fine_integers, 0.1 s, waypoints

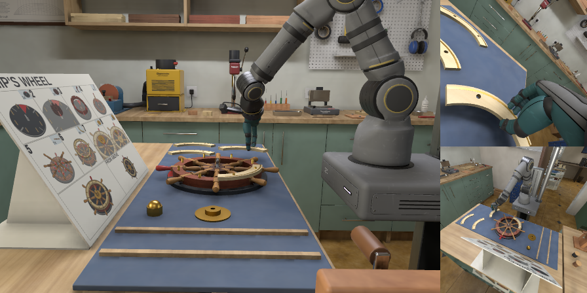R 371 -207 51, 1 0 -100, -24 -97 0, 19, tips 13 24 105, 17 55 106, 3 55 106. Base. Camera 450 808 268, 1 -98 -21, -100 -2 1
37052,-20663,5070,31149,-3774,155,1855,1298,2372,10463,1723,5484,10573,310,5490,10555,0,0,0

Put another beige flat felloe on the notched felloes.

37290,-18498,7431,30887,-5597,121,455,1380,3715,10098,1686,4365,10231,343,4990,10403,28,-84,7
